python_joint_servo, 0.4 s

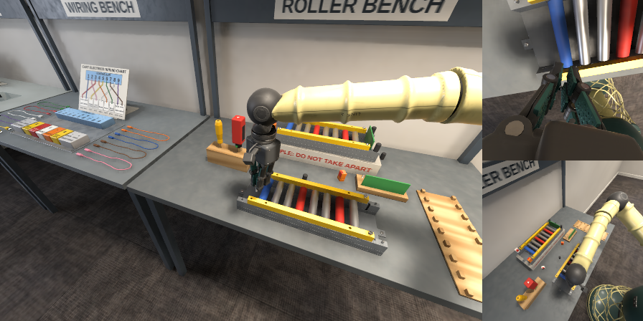R joints 116 23 78 115 112 81 -57, 574 74 131, 0 -2 -100, -58 -81 2, 10. Torso joints 529. Base. Camera 134 22 541, 77 20 -61, 25 -97 0
arm.servo_j([2.024, 0.408, 1.368, 2.001, 1.949, 1.409, -1.000])
arm.gripper.move(0.010)
torso.move(0.529)
base.move(0.000, 0.000, 0.000)

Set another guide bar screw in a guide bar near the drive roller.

arm.servo_j([2.011, 0.387, 1.364, 2.006, 1.938, 1.384, -0.975])
arm.gripper.move(0.008)
